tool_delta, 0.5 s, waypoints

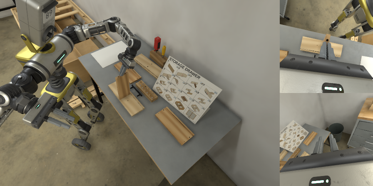R -250 501 245, 86 46 -24, -27 0 -96, 20. L -120 730 699, -43 85 -31, -59 0 81, 3. Base. Camera 1001, 0 80 60, 100 0 0

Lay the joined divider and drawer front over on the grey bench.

R500500499 L500501502500500500537 B500500500
